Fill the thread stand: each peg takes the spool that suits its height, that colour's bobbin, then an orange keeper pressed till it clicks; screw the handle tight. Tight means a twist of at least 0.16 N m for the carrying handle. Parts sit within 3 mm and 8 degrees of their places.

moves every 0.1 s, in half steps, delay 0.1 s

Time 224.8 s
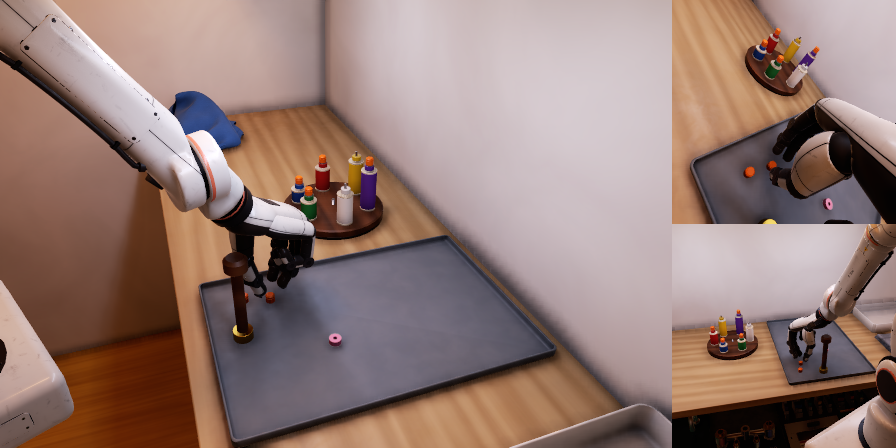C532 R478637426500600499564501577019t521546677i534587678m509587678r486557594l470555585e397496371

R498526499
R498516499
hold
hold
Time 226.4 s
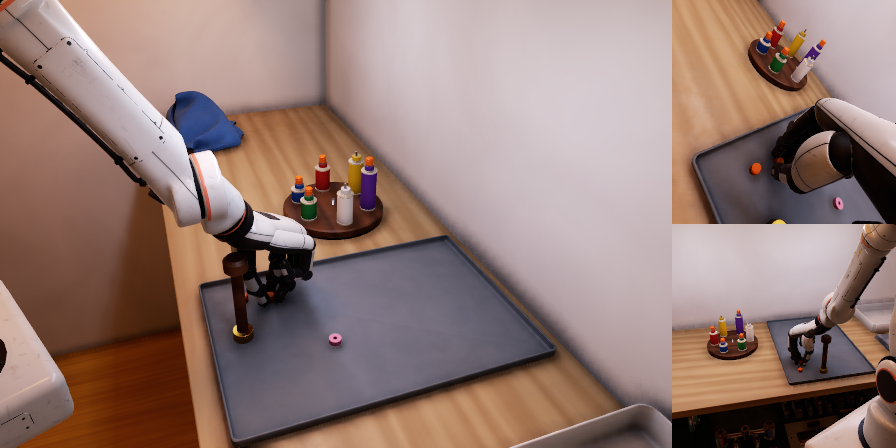C532 R478642426500600499564501577005t521553676i533580678m508579678r486557590l470556581e402497373

Rr499500496
Rr499501496l500501497
Rr500501496l500501497
R500496500
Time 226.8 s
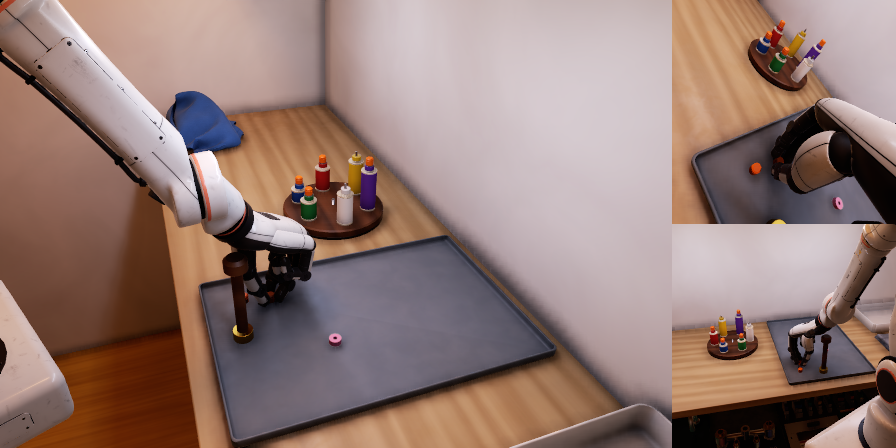C532 R478642426500600499564501577004t522554676i534579678m509578678r486557585l470557577e402497373

R502476501r500501497l500501497
R503454506
R515440527
R527436550r499502498l500501499
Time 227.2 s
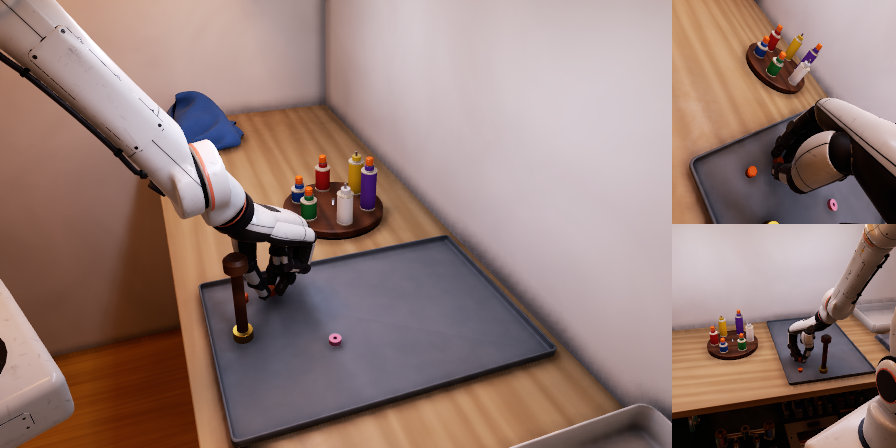C532 R478637427500600499564500577004t522554676i534579678m509578678r486558581l469559574e398496372

R536442566499498502500
R541448574
R542456577
R543458578
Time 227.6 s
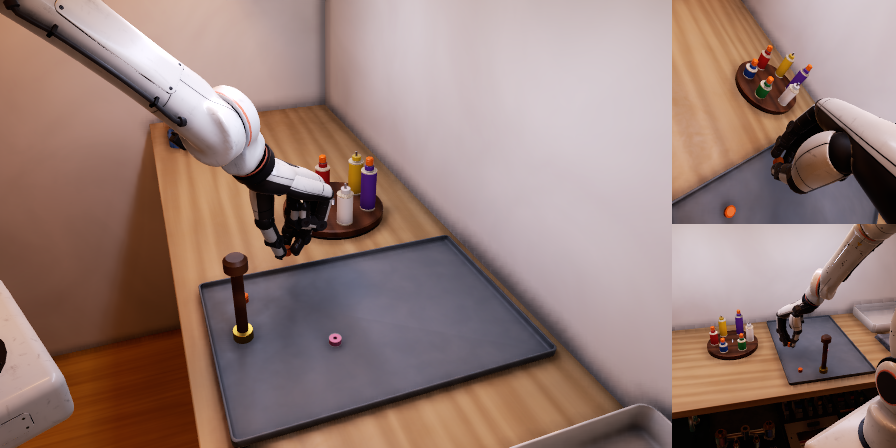C532 R485625440499600499563502578004t522554676i534579678m509578678r486560580l469560573e398496374

R542462579503498499500
R542464579
R544464580
R544466580
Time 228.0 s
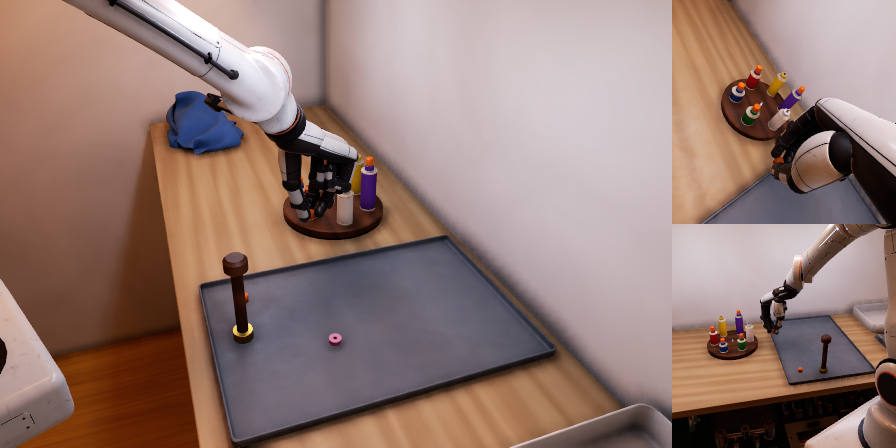C532 R495617457499600499562502578004t522554676i534579678m509578678r486560580l469560573e405499381

R543470582
R543474582
R539486573
R533498560
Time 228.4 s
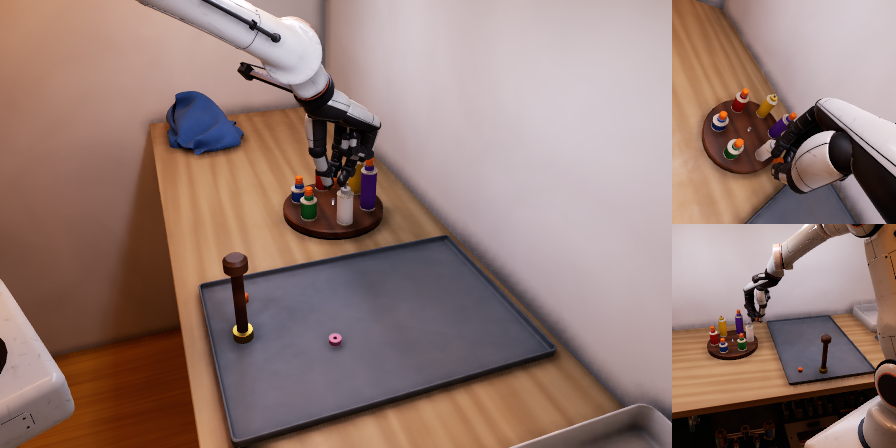C532 R505611476498600498562502578004t522554676i534579678m509578678r486560580l469560573e414505390

R519512536504498498500
R506520513
R501514498
hold
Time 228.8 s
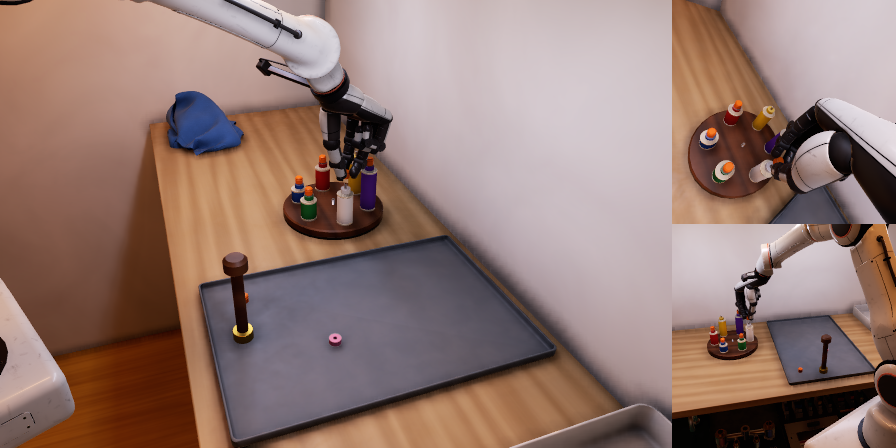C532 R510613485499600499561502579004t522554676i534579678m509578678r486560580l469560573e420510396

hold
hold
hold
hold
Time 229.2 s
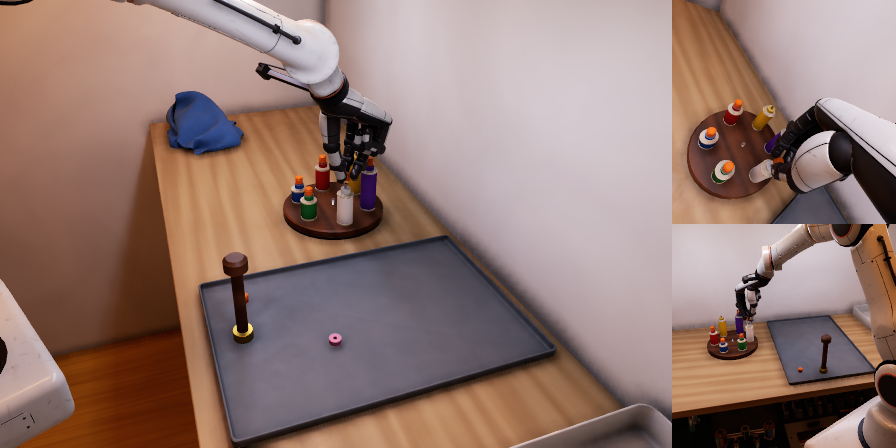C532 R510614484499600500561501579004t522554676i534579678m509578678r486560580l469560573e420510396

hold
R498498496
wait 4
R500502500
R500506500
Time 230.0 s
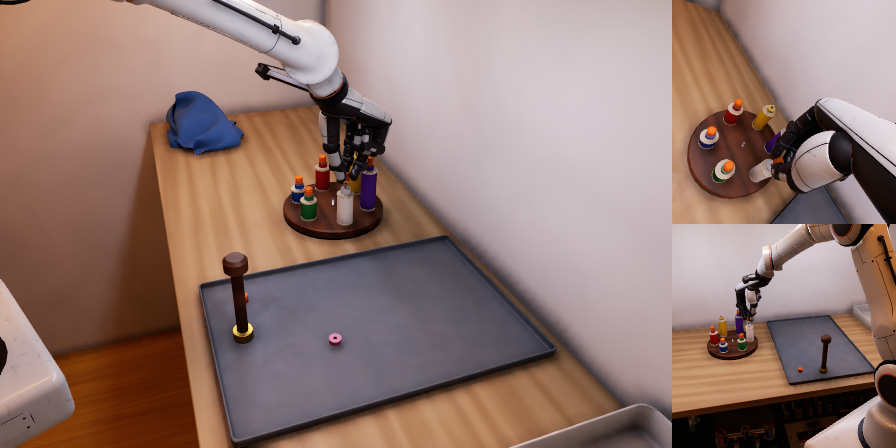C532 R510614484499600500561501579004t522554676i534579678m509578678r486560580l469560573e419510396

R498506499
R499506497i497491497m499493497r500501499
R499506497
R499508497
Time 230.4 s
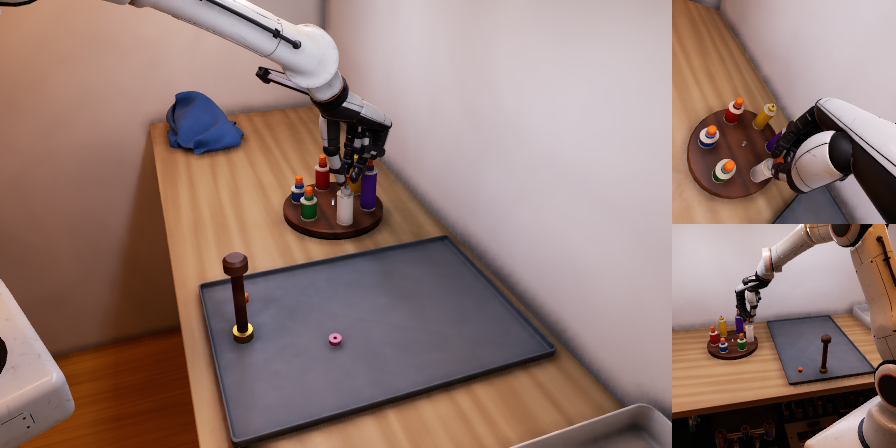C532 R510615484500600500561501579004t521554676i534580678m509578678r486560579l469560573e420510396

R498508499
R499508497
R499504497t501512496i499492497m500494497
Rt500509497i499494498m500496498
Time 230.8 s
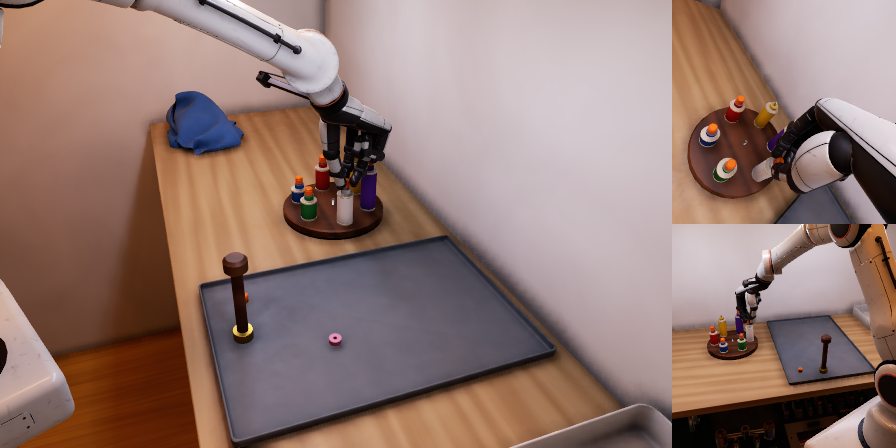C532 R510617484499600500561501579004t521553676i533579678m508578678r486561579l469560572e420511396

hold
hold
R499502497t501516495i498491497m500493497r500500501
R499506497t502520494i498489496m500491496
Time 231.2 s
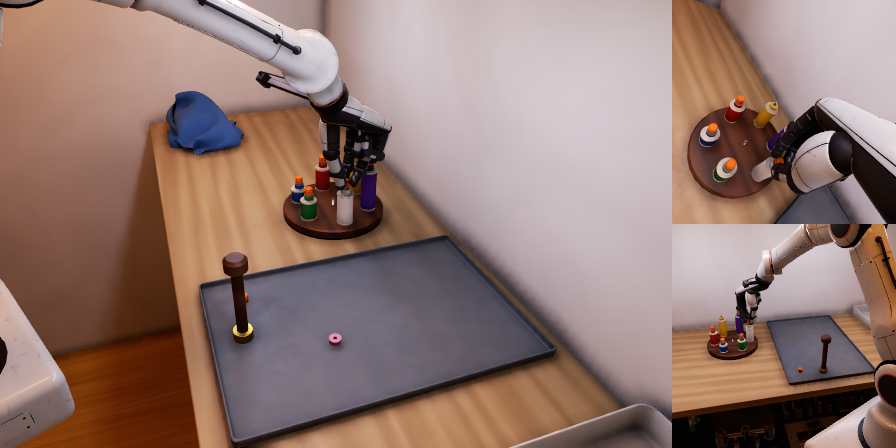C532 R510617484499600500561501579005t521553676i534579678m508578678r486561579l469560572e420511396

R498512499t502520493r500501500
R498518499t502522493i497489496m499491496
R499524497t502525491i497488495m499490495
R499526497t502528489i497487494m499489494
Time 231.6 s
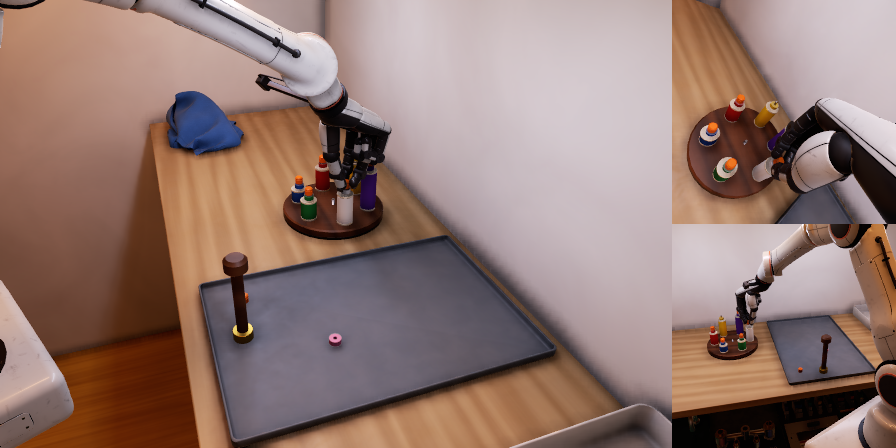C532 R510618484500600500561500579003t521553676i534578678m508577677r486561580l469560573e421511397

R499526497t503530488i497487495m500488494
R499522497
R499512497
R498504499
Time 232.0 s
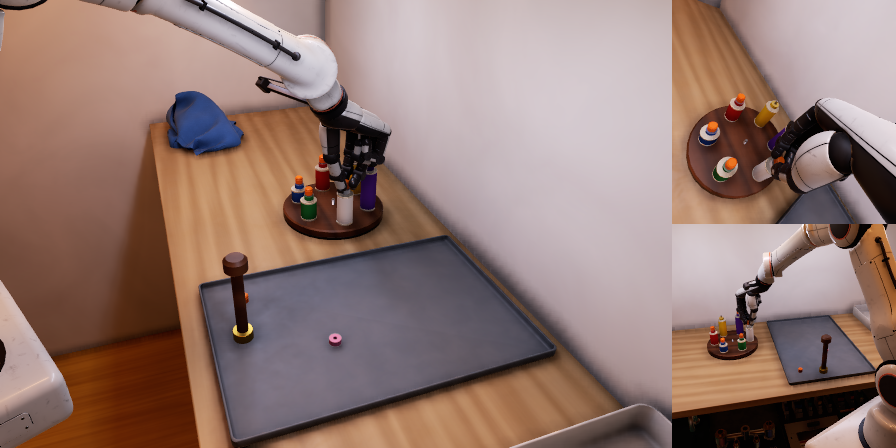C532 R510619484500600500561500579002t522553676i534578677m509575676r486561580l469560573e421511397

R498496499
R498492499
R498492499
hold
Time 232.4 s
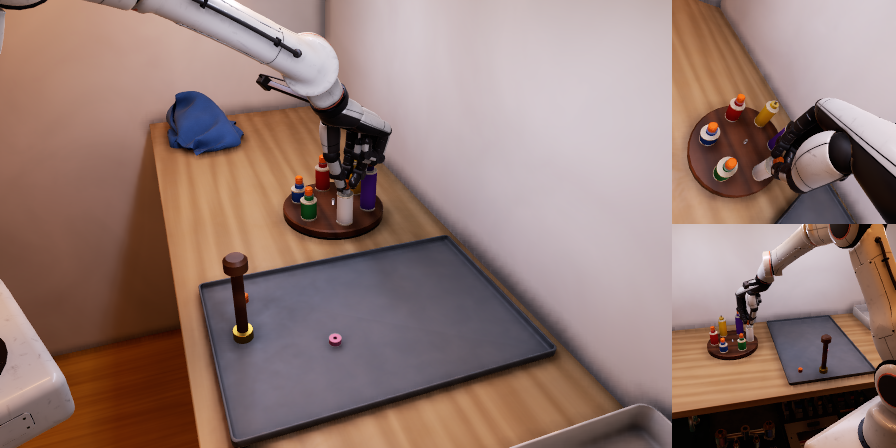C532 R510618484499600500561501579002t522554676i534579678m509576677r486561580l469560573e421511397

hold
Rt501515495i498493497m499494497
Rt500499500i500499500m500499500
Ri500501500m500501500
Rt500499500i500502500m500501500
R499494497t500499499i500502499m500502499
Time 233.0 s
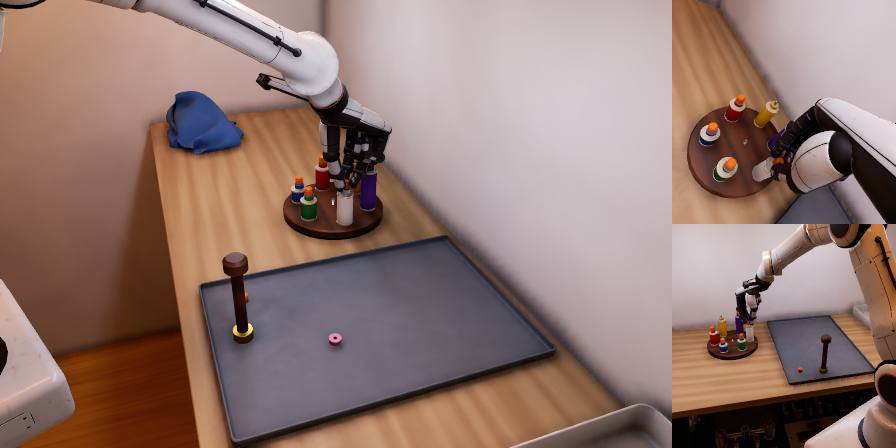C532 R510618484500600500561500579006t522551677i535580678m509577677r486561580l469560573e420511396

Rt500499500i500503500m500503500
Rt500495500i499506500m500508500r500497504l501497503
R498500499m500508500r500496505l500498504
Rt500497500m500505501r500497510l501497508
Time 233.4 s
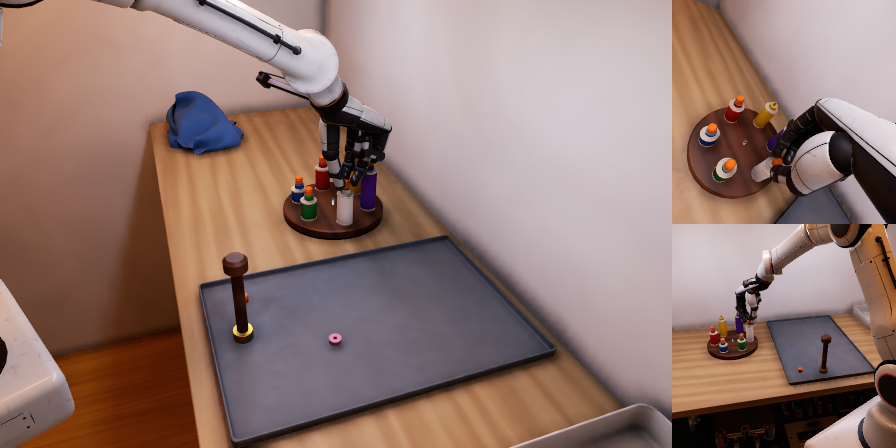C532 R510617484500600500561500579012t522549677i534583678m509581677r486560580l469559573e420511396

Ri500501500m500502501l500499505
R498486496r500499505
R495464493r500500503l500500502
R483456474500496500500r500500503l501500502
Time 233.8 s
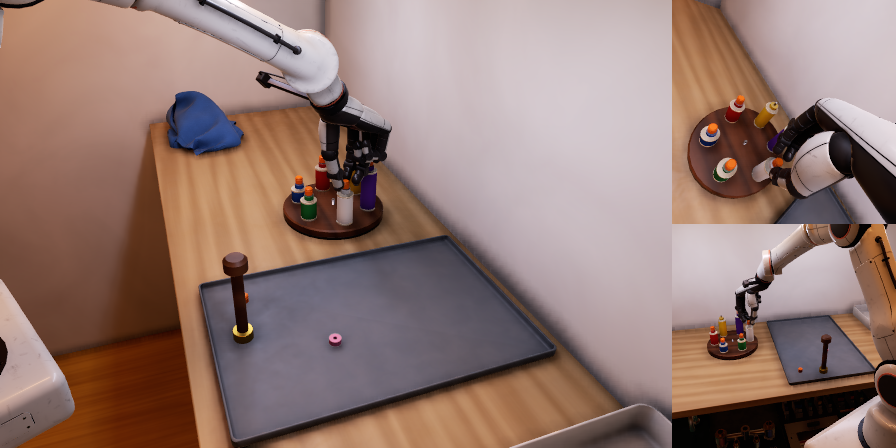C532 R510616484499600500561501579019t522546677i534587678m509587678r486557590l469556580e420510396

R459468442500490500500l501500502
R441488421499486502500r500500502l501500502
R437504416499480502500l500500502
R440516415499478502500
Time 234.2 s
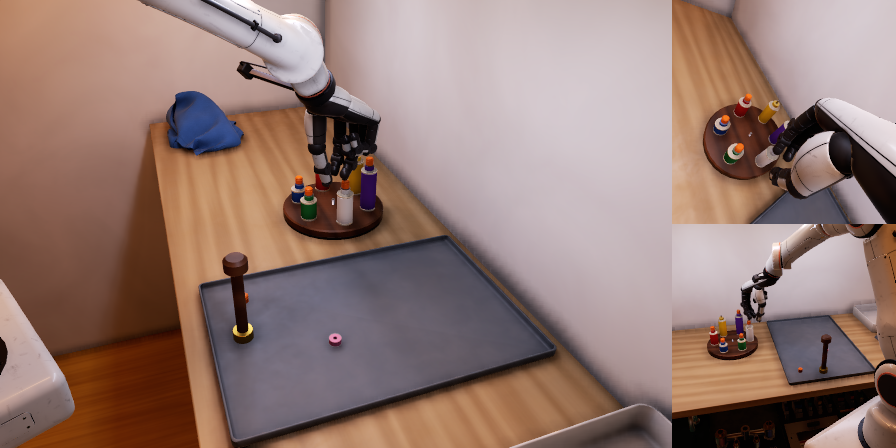C532 R502610474500600500556500583019t522546677i534587678m509587678r486557593l470556583e412503388

R438522414499476502500l500499501
R437526416498474503500
R439528417498474503500
R439530417498476503500
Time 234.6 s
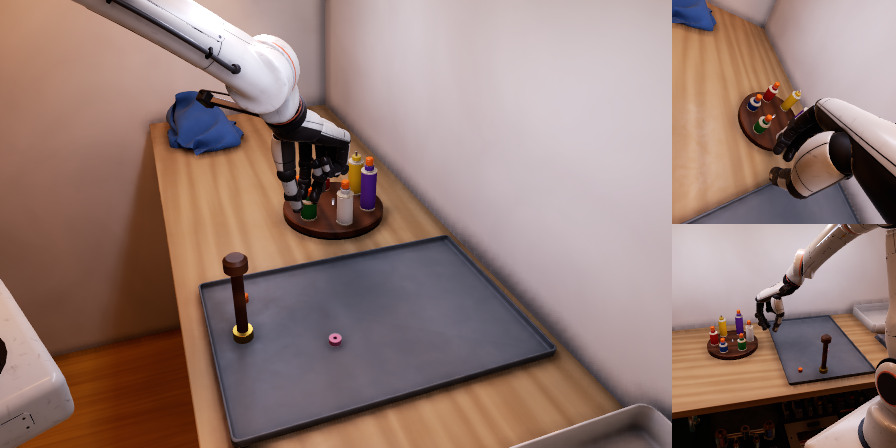C532 R489614456501600500541500591019t522546677i534587678m509587678r486557594l469555584e403498378

R437534416498476503500
R440538420498478503500
R443544422498480503500
R448548429498484503500
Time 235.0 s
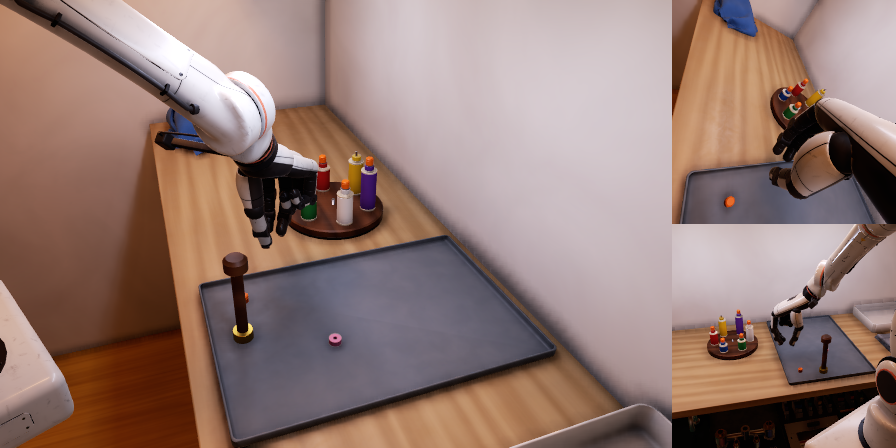C532 R476621438501600500524500597019t522546677i534587678m509587678r486557594l469555584e397495371

R458552444498490503500
R472552461498494503500
R488542481
R497526494
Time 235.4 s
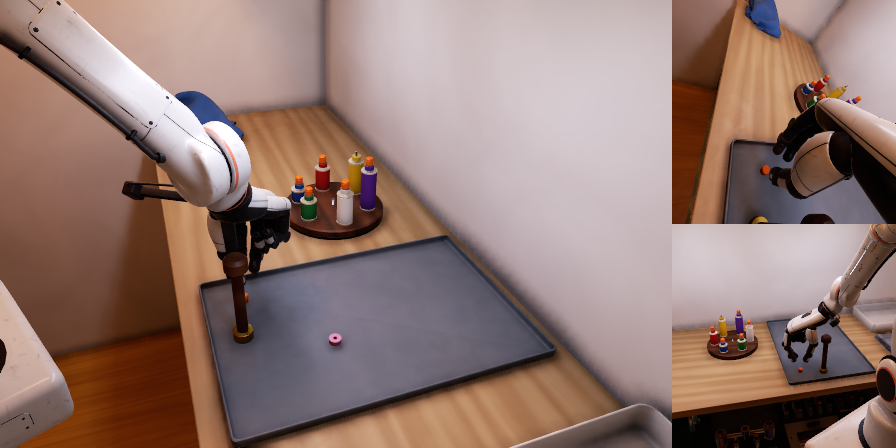C532 R467632426501600500516500599019t522546677i534587678m509587678r486557594l469555584e397495370

hold
hold
hold
R500500500
